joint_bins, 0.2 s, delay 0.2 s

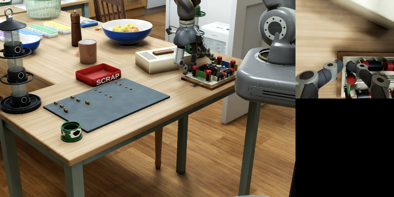R joints 19 27 -14 125 -6 32 73, 419 -243 813, -3 -8 -100, -40 -91 9, 5, tips 0 -15 176, 30 124 157, 0 13 178, -30 122 159. Torso joints 699. Base. Camera -20 1280 1403, 34 -84 -42, -93 -37 1

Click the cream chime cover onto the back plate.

133 123 130 125 125 136 116 9 128 128 128 128 128 128 128 128 128 128 128 128 128 128 128 128
